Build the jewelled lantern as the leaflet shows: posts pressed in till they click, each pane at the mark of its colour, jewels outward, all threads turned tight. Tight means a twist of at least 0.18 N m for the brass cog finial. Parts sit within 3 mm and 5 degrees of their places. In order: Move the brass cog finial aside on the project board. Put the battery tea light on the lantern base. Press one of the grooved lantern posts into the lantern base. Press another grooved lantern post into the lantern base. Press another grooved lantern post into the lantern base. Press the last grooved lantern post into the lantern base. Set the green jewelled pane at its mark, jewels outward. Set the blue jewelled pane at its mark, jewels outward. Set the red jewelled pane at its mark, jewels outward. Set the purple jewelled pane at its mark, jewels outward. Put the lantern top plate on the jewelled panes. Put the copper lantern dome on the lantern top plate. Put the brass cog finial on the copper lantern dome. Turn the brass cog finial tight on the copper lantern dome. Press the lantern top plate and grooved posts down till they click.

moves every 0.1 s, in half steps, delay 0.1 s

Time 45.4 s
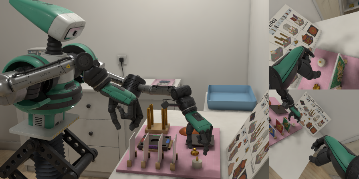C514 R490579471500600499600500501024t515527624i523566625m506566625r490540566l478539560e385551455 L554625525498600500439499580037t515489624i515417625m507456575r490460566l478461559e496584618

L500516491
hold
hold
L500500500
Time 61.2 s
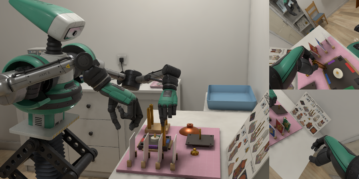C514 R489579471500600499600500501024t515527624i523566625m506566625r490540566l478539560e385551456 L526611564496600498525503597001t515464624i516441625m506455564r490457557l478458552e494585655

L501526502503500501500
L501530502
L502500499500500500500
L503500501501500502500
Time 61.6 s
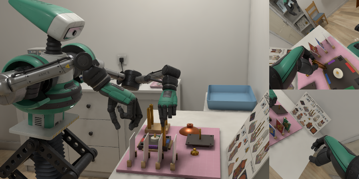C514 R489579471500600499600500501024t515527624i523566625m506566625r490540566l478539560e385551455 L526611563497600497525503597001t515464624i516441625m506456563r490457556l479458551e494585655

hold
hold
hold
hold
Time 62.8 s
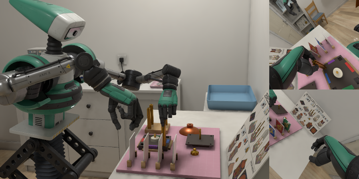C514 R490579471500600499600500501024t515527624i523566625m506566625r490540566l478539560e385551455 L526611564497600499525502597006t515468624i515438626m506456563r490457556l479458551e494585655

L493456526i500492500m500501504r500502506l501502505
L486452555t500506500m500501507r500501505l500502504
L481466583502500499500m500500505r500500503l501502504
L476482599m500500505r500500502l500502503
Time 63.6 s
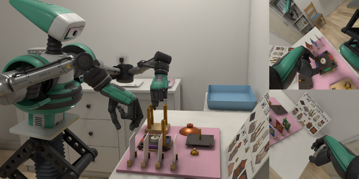C514 R490579471500600499600500501024t515527624i523566625m506566625r490540566l478539560e385551456 L519600593498600500525501597019t515477624i515429626m506457573r490459564l479462558e485580677

L474502604r500500502l500499501
L476514596503500501500
L483526570l500500501
L491532539
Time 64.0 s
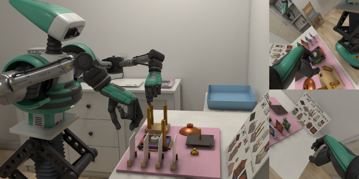C514 R490579471500600499600500501024t515527624i523566625m506566625r490540566l478539560e385551455 L515602613500600501525499597019t515477624i515429626m506457574r490459566l479461559e470571693

L497522515
L500510504
hold
hold
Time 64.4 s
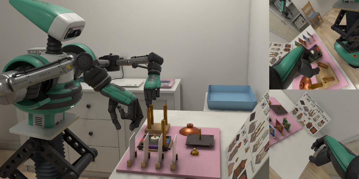C514 R490579471500600499600500501024t515527624i523566625m506566625r490540566l478539560e385551455 L514606616499600501525499597019t515477624i515429626m506457574r490459566l479461559e466568697

L497512499t500498500i500504499
L496528500500502500500t500496500i500506500
L496538500t500496500
L498538501t500496500i500504500
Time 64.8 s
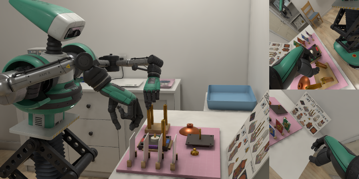C514 R490579471500600499600500501024t515527624i523566625m506566625r490540566l478539560e385551455 L513609616499600502526499597015t515475624i515433626m506457574r490459566l479461559e466569697

L500524500t500496500i500506500
L500508500i500506500
Lt500496500i501506500
Lt500496500i501506500
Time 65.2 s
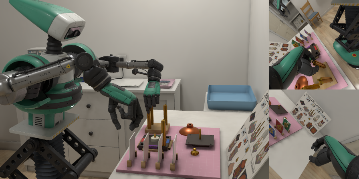C514 R490579471500600499600500501024t515527624i523566625m506566625r490540566l478539560e385551456 L513614616499600501526499597007t515471624i515439626m506457574r490459566l479461559e465570697

L500500500t500496500i501506500
Lt500498499i500504498
Lt500493498i501508497m500500498r500500498l500499499
Lt501488496i502512495m500500497r500500497l501500497
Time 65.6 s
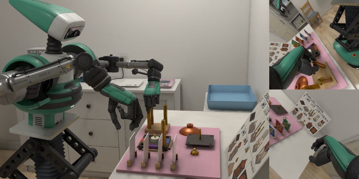C514 R490579471500600499600500501024t515527624i523566625m506566625r490540566l478539560e385551456 L513613616499600502526499597005t515470625i516442626m506457574r490459566l479461559e465570697

Lt501487496m500500497l501499497
Lt501486496i502512496m500500497r500500497
L500496500t501488497m500500497r499500497l501500498
L500482500t501489497m500500497l500500498
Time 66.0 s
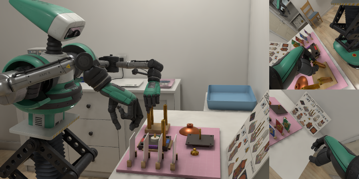C514 R490579471500600499600500501024t515527624i523566625m506566625r490540566l478539560e385551456 L513614616499600501526499597004t515468624i516443625m506457571r491459562l479460556e465570697

L499464498i502511496m500500497r500500497l500500498
L499444489m500500497l500500498
L499434473498500501500t501490497i501510496m500500497r500499497l500499498
L500454444495500507500t502490497m500500497l500499498
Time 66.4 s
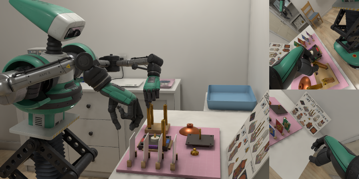C514 R490579471500600499600500501024t515527624i523566625m506566625r490540566l478539560e385551456 L513605615499600501526499597004t515469624i517443625m507456567r490459559l479460554e466569696

L501484416493500513500e559542448
L500502402490500519500i502510497m500499498r500499498l500499498
L499504405487500523500m500499498
L499506412485500524500r500499499l500499499
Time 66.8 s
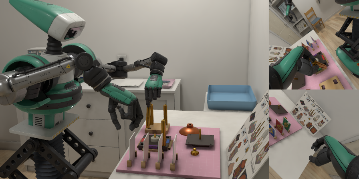C514 R490579471500600499600500501024t515527624i523566625m506566625r490540566l478539560e385551456 L513602598489599496526507596004t516468624i516443625m507456564r490458557l478459551e477577687

L500508414485500524500m500499499r499499499
L497518418486498521500
L495526426489498517500
L494528446492498511500
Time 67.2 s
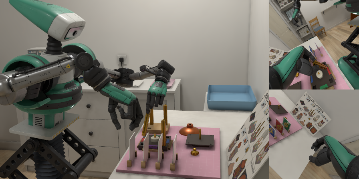C514 R490579471500600499600500501024t515527624i523566625m506566625r490540566l478539560e385551456 L512604580472595487523520595005t516468624i517443626m507455563r490457556l478458551e485585673

L495524469
L495514487
hold
hold
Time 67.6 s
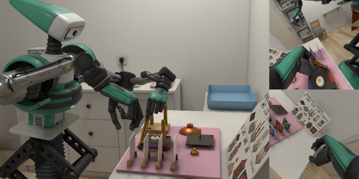C514 R490579471500600499600500501024t515527624i523566625m506566625r490540566l478539560e385551455 L511608573469594484522523595005t516468624i517443626m507455563r489457556l478458551e486589668

hold
L504504500501496502500
L508508498501492506500
L506508499
L503506501501498502500
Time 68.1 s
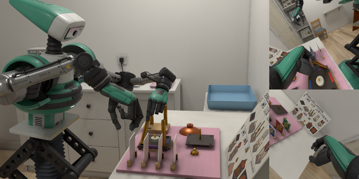C514 R490579471500600499600500501024t515527624i523566625m506566625r490540566l478539560e385551455 L511609573468593484519523595005t516468624i517443626m507455563r489457556l478458551e486590668

L505502504
L507500505
L504498503502500495500
L496496497506500490500
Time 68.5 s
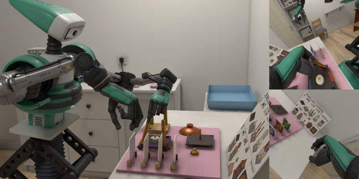C514 R490579471500600499600500501024t515527624i523566625m506566625r490540566l478539560e385551456 L512610574467593484518523596005t516468624i517443626m507455563r489457556l478458551e486590668

L486494491509500484500
L477494487512500480500
L472498485515500476500e507482505
L471498484514500475500
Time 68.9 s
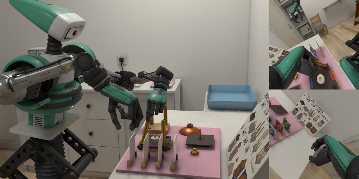C514 R490579471500600499600500501024t515527624i523566625m506566625r490540566l478539560e385551456 L511610573477597490520515597005t516468624i517443626m507455563r489457556l478458551e486588669

L471500484514500475500
L471504484511500478500
L480506488509500486500
L490504494
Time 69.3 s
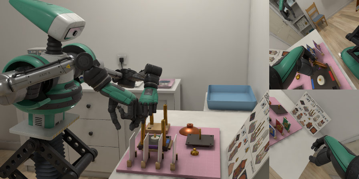C514 R490579471500600499600500501024t515527624i523566625m506566625r490540566l478539560e385551455 L505610570495600499521502598005t516468624i517443626m507455563r489457556l478458551e488585668

hold
L498500501
hold
hold
Lt502487496i501514495r500500501
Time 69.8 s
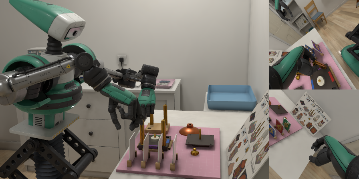C514 R490579471500600499600500501024t515527624i523566625m506566625r490540566l478539560e385551455 L504611569497600501521500598005t516468624i517443626m507455563r489457556l478458551e488585668

L500504500t503475491i504525489m500501502r500500502l501501501
L500510500t505464482i507535479m500501501r500500501
L500512500t505463482i508535479
L498516501t505463482i508536479m500500499l500499500
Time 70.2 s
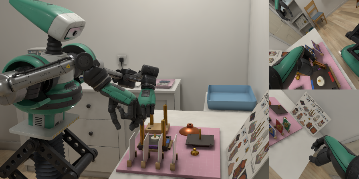C514 R490579471500600499600500501024t515527624i523566625m506566625r490540566l478539560e385551456 L504611569497600500521500598003t516467624i516444625m507455564r490458557l478459552e488586668

L499520503r500499499
L501524502l500499499
L501528502
L502500499500500500500
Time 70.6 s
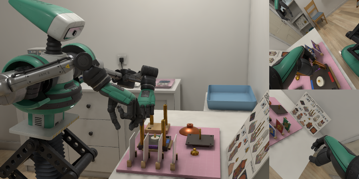C514 R489579471500600499600500501024t515527624i523566625m506566625r490540566l478539560e385551456 L504612569497600500521501598002t516467624i516444625m507455563r490457556l478458551e488586668

L503500501501500502500
hold
hold
hold
